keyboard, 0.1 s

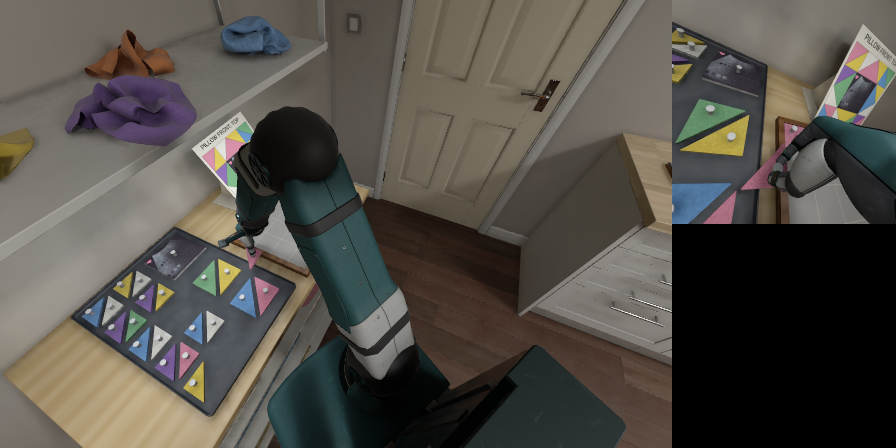R -262 679 471, 2 98 -20, -52 18 83, 3, tips 15 33 124, 16 59 126, 7 44 71. Base. Camera 769, 0 76 65, 100 0 0

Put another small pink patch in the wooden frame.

> d21 w19 i1 l1 x3
